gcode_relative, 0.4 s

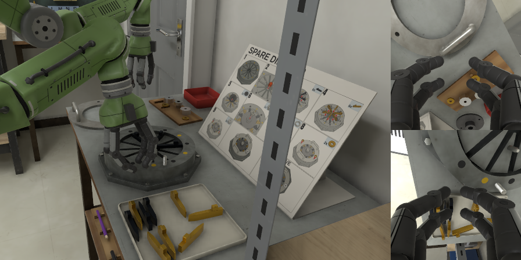R 349 -62 79, 17 -20 -97, 96 26 12, 12, tips 19 -14 147, 18 14 147, -18 14 147, -18 -14 147. L 437 371 109, 0 0 -100, 52 85 0, 34, tips 18 25 147, 18 -25 147, -18 -25 147, -18 25 147. Base. Camera 257 -685 472, 30 84 -44, 95 -31 6

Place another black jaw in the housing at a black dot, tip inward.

T1 G91 G1 X-20.9 Y-89.6 Z-8.8 A2.2 B-3.3 C-4.7 S11.9
T2 G91 G1 X-0.1 Y-0.3 Z0.2 A0.0 B0.0 C0.0 S33.7
